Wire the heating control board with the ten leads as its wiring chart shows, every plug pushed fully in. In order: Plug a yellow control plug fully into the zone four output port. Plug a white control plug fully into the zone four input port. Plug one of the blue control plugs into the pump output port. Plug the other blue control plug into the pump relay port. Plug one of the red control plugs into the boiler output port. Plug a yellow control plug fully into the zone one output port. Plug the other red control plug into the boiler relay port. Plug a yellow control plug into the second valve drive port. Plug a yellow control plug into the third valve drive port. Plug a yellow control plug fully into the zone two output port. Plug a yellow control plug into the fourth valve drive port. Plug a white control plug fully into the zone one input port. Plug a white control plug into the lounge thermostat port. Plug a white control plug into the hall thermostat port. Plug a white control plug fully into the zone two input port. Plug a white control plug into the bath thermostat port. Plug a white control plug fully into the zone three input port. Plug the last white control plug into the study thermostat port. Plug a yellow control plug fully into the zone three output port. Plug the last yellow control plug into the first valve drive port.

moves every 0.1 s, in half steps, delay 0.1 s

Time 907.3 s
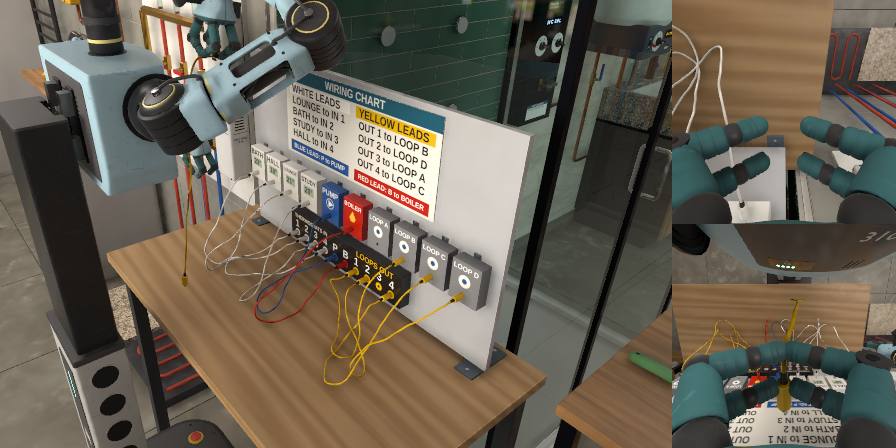C529 R438563531485598488437500578000t519496608i519506608m481511607r481489607e493540486 L402669627503600502438500578024t519520609i519480609m481480609r481520609e332578624

hold
hold
hold
hold
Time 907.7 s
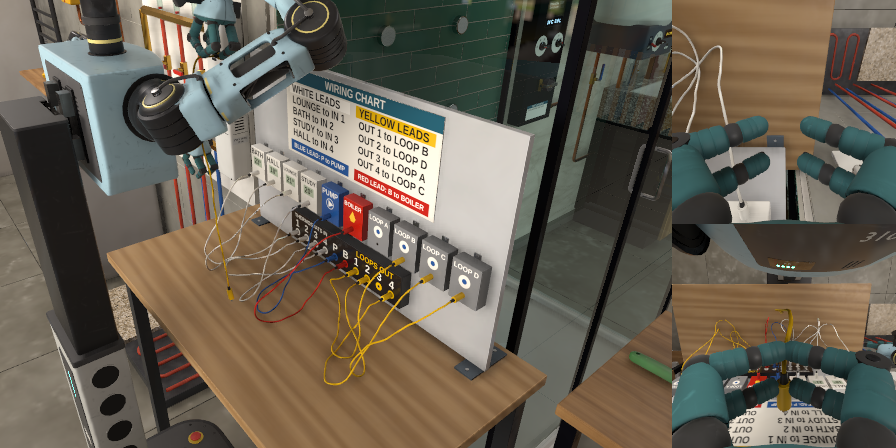C529 R438563531485598488437500578000t519496608i519506608m481511607r481489607e493540486 L402669627503600502438500578024t519520609i519480609m481480609r481520609e332578624

hold
hold
hold
hold
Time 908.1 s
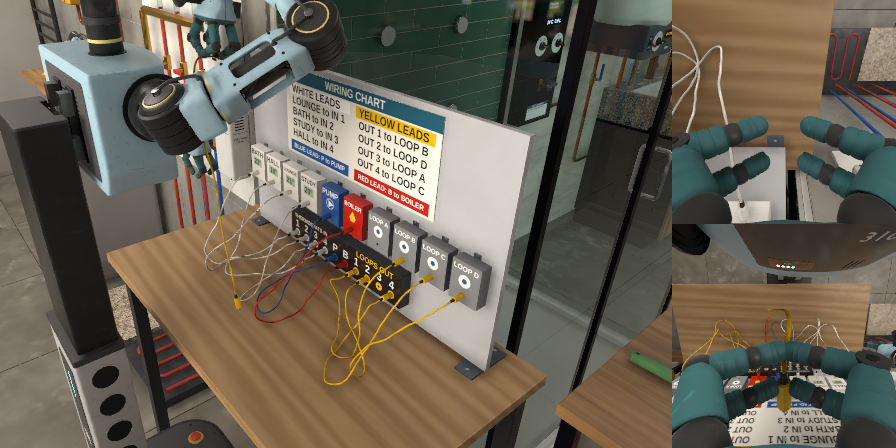C529 R438563531485598488437500578000t519496608i519506608m481511607r481489607e493540486 L402669627503600502438500578024t519520609i519480609m481480609r481520609e332578624

hold
hold
hold
hold
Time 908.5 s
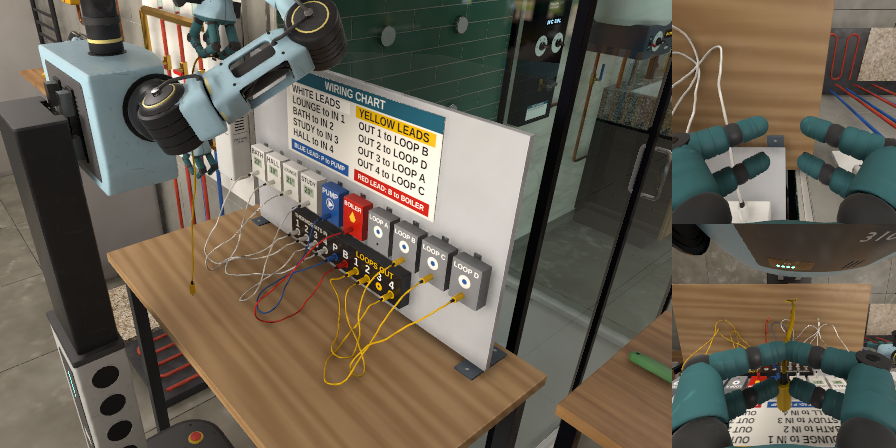C529 R438563531485598488437500578000t519496608i519506608m481511607r481489607e493540486 L402669627503600502438500578024t519520609i519480609m481480609r481520609e332578624

hold
hold
hold
hold
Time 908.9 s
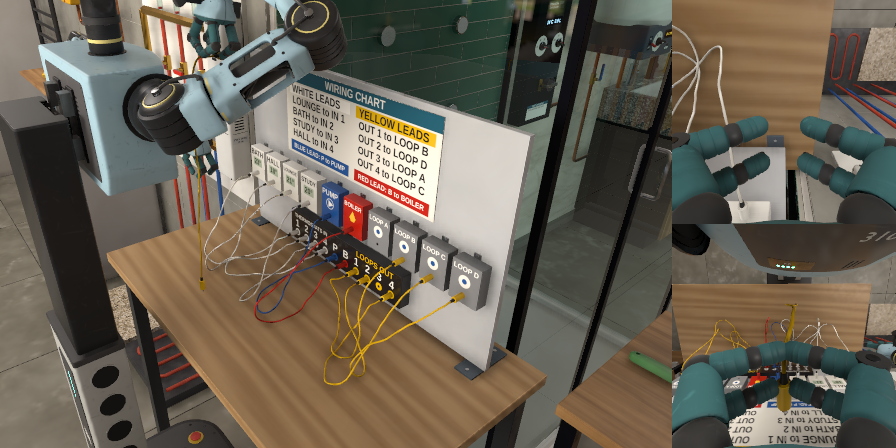C529 R438563531485598488437500578000t519496608i519506608m481511607r481489607e493540486 L402669627503600502438500578024t519520609i519480609m481480609r481520609e332578624

hold
hold
hold
hold
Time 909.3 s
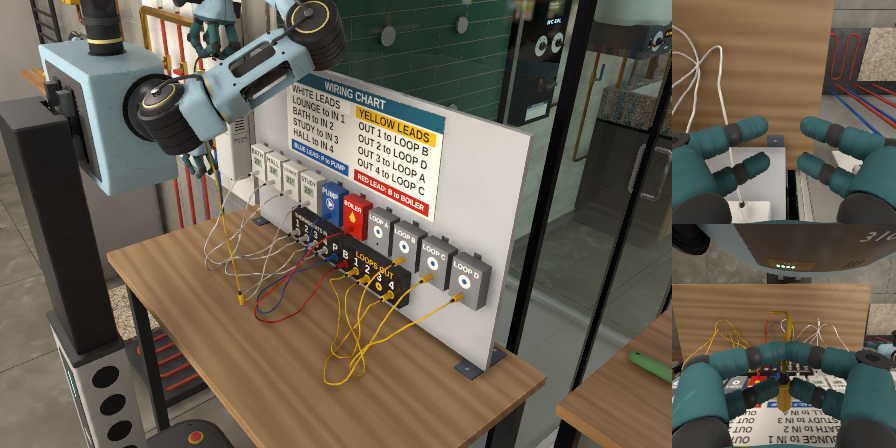C529 R438563531485598488437500578000t519496608i519506608m481511607r481489607e493540486 L402669627503600502438500578024t519520609i519480609m481480609r481520609e332578624

hold
hold
hold
hold
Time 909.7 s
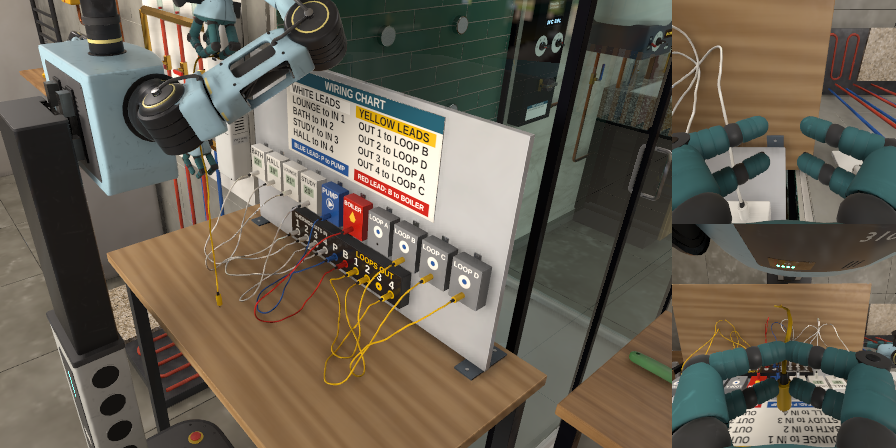C529 R438563531485598488437500578000t519496608i519506608m481511607r481489607e493540486 L402669627503600502438500578024t519520609i519480609m481480609r481520609e332578624

hold
hold
hold
hold
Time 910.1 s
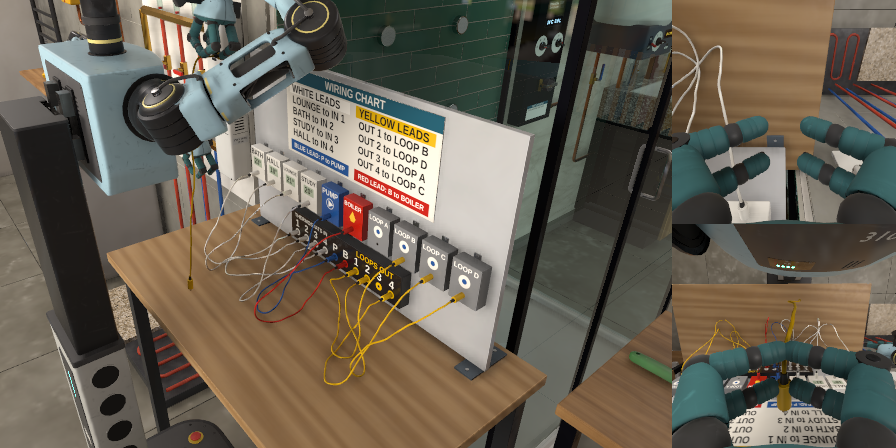C529 R438563531485598488437500578000t519496608i519506608m481511607r481489607e493540486 L402669627503600502438500578024t519520609i519480609m481480609r481520609e332578624

hold
hold
hold
hold
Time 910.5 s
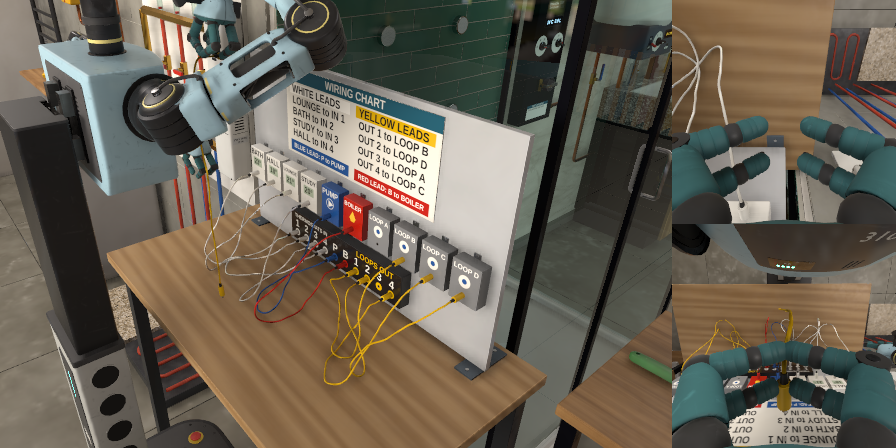C529 R438563531485598488437500578000t519496608i519506608m481511607r481489607e493540486 L402669627503600502438500578024t519520609i519480609m481480609r481520609e332578624

hold
hold
hold
hold
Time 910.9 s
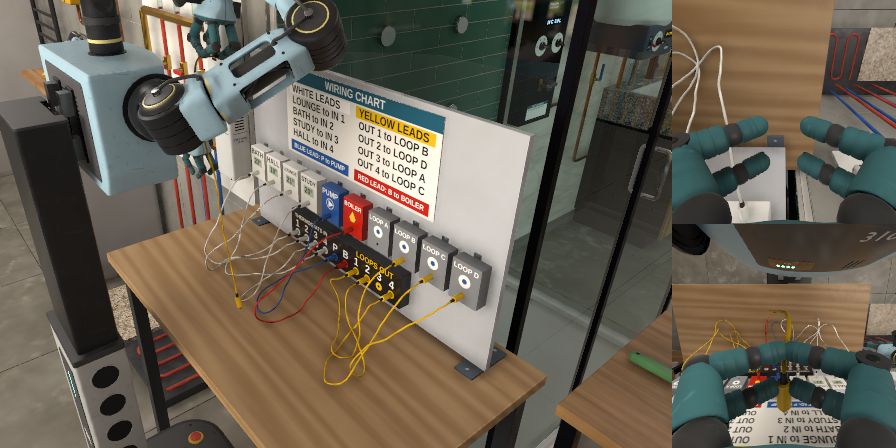C529 R438563531485598488437500578000t519496608i519506608m481511607r481489607e493540486 L402669627503600502438500578024t519520609i519480609m481480609r481520609e332578624

R496500499
R492502501
R485506509
R478508515499500502500
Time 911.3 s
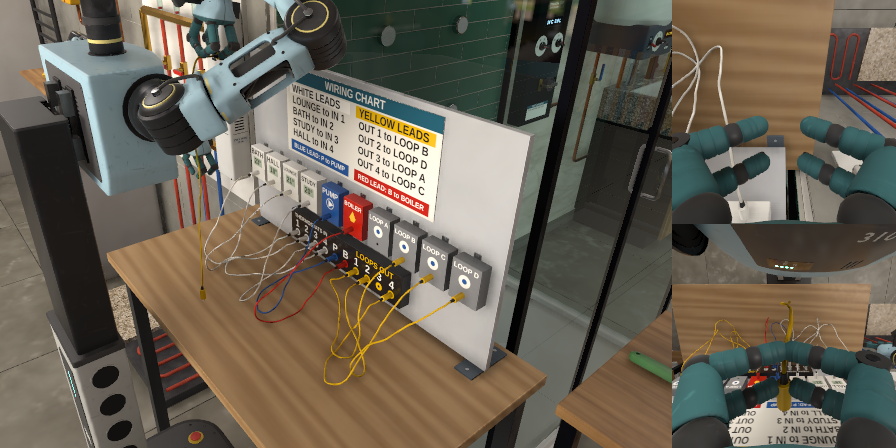C529 R438563532485598488437500578000t519496608i519506608m481511607r481489607e493540486 L402669627503600502438500578024t519520609i519480609m481480609r481520609e332578624

R470512525
R465514528498500503500
R461518533
R461524530498502503500
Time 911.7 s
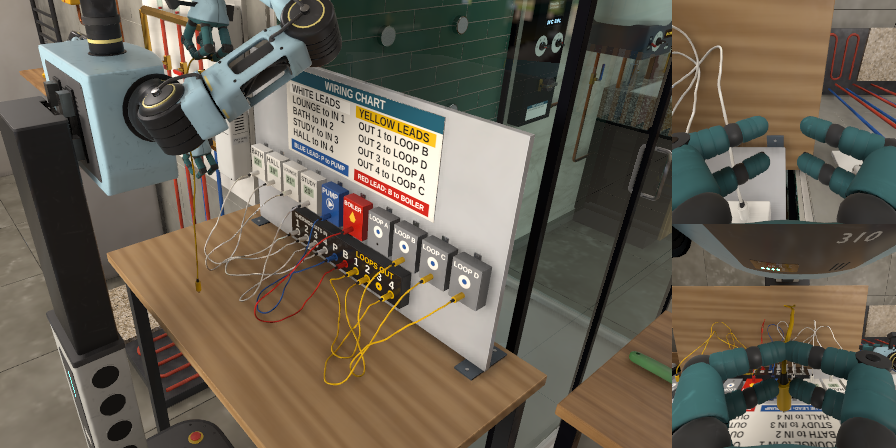C529 R433565536484598487437500578000t519496608i519506608m481511607r481489607e491540491 L402669627503600502438500578024t519520609i519480609m481480609r481520609e332578624

R468542521
R482560506499502504500e507522511
R508574481
R533580455
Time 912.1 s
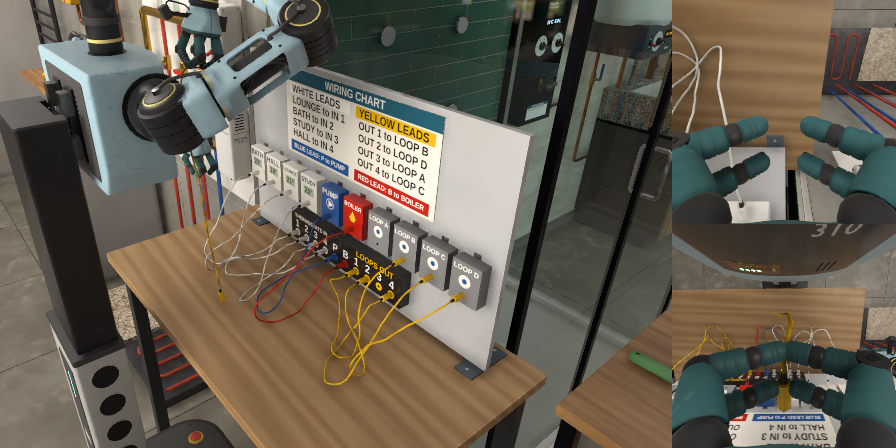C529 R428572540482597485438501578000t519496608i519506608m481511607r481489607e489541496 L402669627504600502438500578024t519520609i519480609m481480609r481520609e332578624

R561576433498500503500
R580572418496500505500
R599562407495500506500e549568373
R612556400494498508500e537566351
